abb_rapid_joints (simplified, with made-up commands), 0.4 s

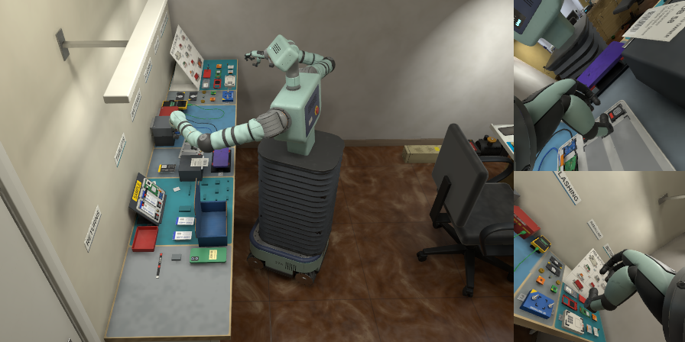R joints -19 73 39 135 66 -54 44, 430 -401 270, 56 -5 -83, 82 16 55, 19, tips 14 17 91, 14 61 92, 6 37 62. L joints 67 34 -54 62 152 -142 -62, 480 171 35, -3 7 -100, 94 35 -1, 12, tips 15 -22 90, 14 -56 92, 6 -37 62. Torso joints 245. Base. Camera -464 1690 1450, 28 -69 -66, -93 -38 0
T_ROB_R: MoveAbsJ [-19.4,73.1,38.6,135.4,65.7,-53.9,43.7], v10, fine, tool0;
T_ROB_R: g_MoveTo 19.3;
T_ROB_R: Set_thumb [13.6,17.1,90.6];
T_ROB_R: Set_index [13.7,61.3,91.8];
T_ROB_R: Set_middle [5.7,36.7,61.8];
T_ROB_L: MoveAbsJ [66.7,33.7,-53.8,61.6,151.8,-142.3,-61.7], v10, fine, tool0;
T_ROB_L: g_MoveTo 11.6;
T_ROB_L: Set_thumb [14.5,-22.2,90.4];
T_ROB_L: Set_index [14.3,-55.9,92.0];
T_ROB_L: Set_middle [5.6,-36.7,62.2];
Set_torso [244.9];
Set_base [0.0,0.0,0.0];

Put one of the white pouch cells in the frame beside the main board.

T_ROB_R: MoveAbsJ [-21.1,76.1,41.2,135.1,70.4,-53.2,38.7], v30, fine, tool0;
T_ROB_R: g_MoveTo 32.5;
T_ROB_R: Set_thumb [12.6,7.8,92.6];
T_ROB_R: Set_index [12.6,70.9,92.8];
T_ROB_R: Set_middle [5.7,36.7,61.9];
T_ROB_L: MoveAbsJ [66.2,40.4,-52.4,71.3,153.2,-138.0,-56.8], v100, fine, tool0;
T_ROB_L: g_MoveTo 11.4;
T_ROB_L: Set_thumb [14.7,-22.4,90.5];
T_ROB_L: Set_index [14.7,-55.1,92.0];
T_ROB_L: Set_middle [5.7,-36.8,61.5];
Set_base [-0.1,0.0,0.0];
